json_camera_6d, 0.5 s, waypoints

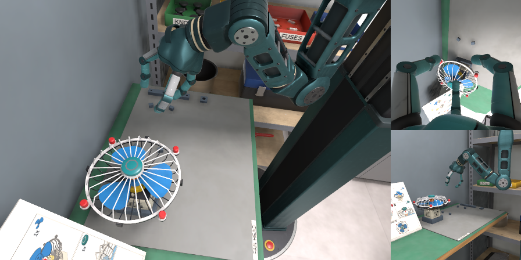R -80 -82 507, -47 62 63, 79 62 -2, 70, tips 0 -43 152, 38 22 152, -37 22 152. Base. Camera 578, 8 -63 -77
{"arm": {"position": [-0.080, -0.082, 0.507], "rotation": [0.401, -0.487, 0.776, 0.786, 0.618, -0.017], "gripper": 0.070, "thumb": [0.000, -0.043, 0.152], "index": [0.038, 0.022, 0.152], "middle": [-0.037, 0.022, 0.152]}, "base": [0.000, 0.000, 0.000]}

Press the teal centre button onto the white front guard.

{"arm": {"position": [-0.078, -0.090, 0.514], "rotation": [0.410, -0.463, 0.786, 0.763, 0.647, -0.017], "gripper": 0.070, "thumb": [0.000, -0.043, 0.152], "index": [0.038, 0.022, 0.152], "middle": [-0.038, 0.022, 0.152]}, "base": [0.000, 0.000, 0.000]}
